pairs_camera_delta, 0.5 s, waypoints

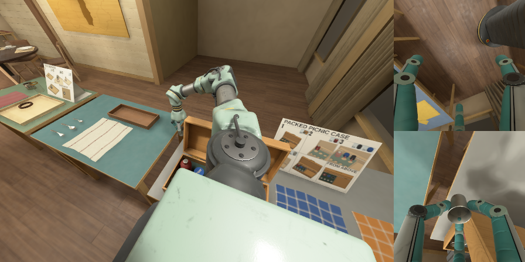R -101 -9 839, 5 76 65, 88 27 -40, 36, tips 0 -26 146, 22 13 146, -22 13 146. L -326 622 -209, 0 70 72, 39 -66 64, 142, tips 0 82 147, 71 -41 147, -71 -41 147. Base. Head -67 46. Camera 1539, 0 -70 -72

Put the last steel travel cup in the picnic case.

R: position x=-37 y=+110 z=-114 rotation rx=-0.1 ry=-12.4 rz=-13.1 grip=-15 thumb thumb_x=+0 thumb_y=+10 thumb_z=-4 index index_x=-12 index_y=-7 index_z=-5 middle middle_x=+12 middle_y=-8 middle_z=-5 | L: position x=-1 y=+0 z=+0 rotation rx=+0.0 ry=+0.1 rz=+0.0 | base forward=+0 left=+0 turn_left=+0.0 | head pan=+0.2 tilt=+0.0
